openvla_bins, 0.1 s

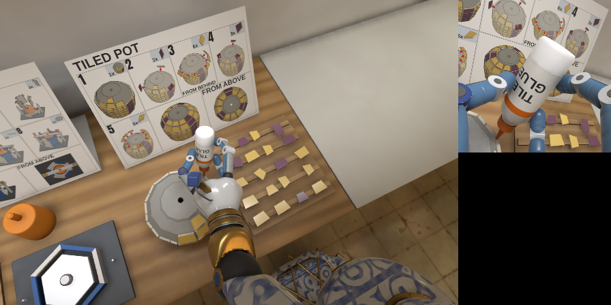R -44 1 566, -23 -75 62, 97 -13 20, 44, tips 0 -30 147, 25 18 145, -23 18 145. Base. Camera 713, 5 -40 -91

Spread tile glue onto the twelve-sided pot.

122 128 130 126 130 127 53 128 128 128 128 128 128 128 128 128 128 128 128
